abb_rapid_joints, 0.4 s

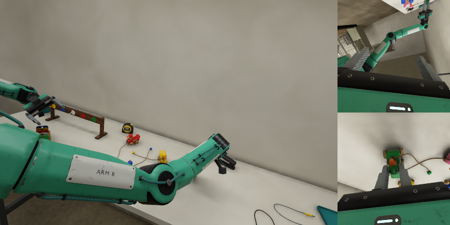R joints 54 41 -20 38 64 -88 -89, 722 -579 911, 22 35 -91, -92 39 -7, 23. L joints 82 51 -105 98 -3 53 40, 535 99 1064, -21 -97 -13, 83 -25 50, 110. Torso joints 704. Camera -38 -616 1451, 90 25 -35, 33 -93 17
T_ROB_R: MoveAbsJ [54.4,41.0,-19.9,38.2,63.7,-87.8,-88.8], vmax, fine, tool0;
T_ROB_R: g_MoveTo 23.1;
T_ROB_L: MoveAbsJ [82.1,51.4,-104.8,98.4,-2.7,52.7,40.5], vmax, fine, tool0;
T_ROB_L: g_MoveTo 110.0;
Set_torso [704.5];

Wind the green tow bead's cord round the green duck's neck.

T_ROB_R: MoveAbsJ [54.5,41.1,-19.9,38.0,63.7,-87.8,-89.0], vmax, fine, tool0;
T_ROB_R: g_MoveTo 42.1;
